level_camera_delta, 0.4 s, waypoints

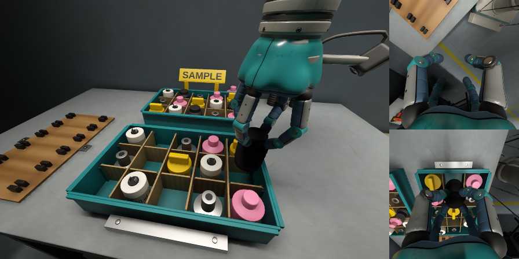R 96 137 173, 0 100 -1, -81 0 -58, 29, tips 0 -20 123, 22 0 123, 0 22 122, -21 0 122. L -459 83 60, 0 100 1, 99 0 -12, 56, tips 0 35 123, 35 0 123, 0 -34 123, -35 0 123. Base. Head -23 37. Camera 281, 0 60 80, 100 0 0

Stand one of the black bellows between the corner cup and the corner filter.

R502556502501500499485t500508497i487500495m500487495r512500495 L500500500500500500501t500500500i500500500m500500500r500500500 B500500500
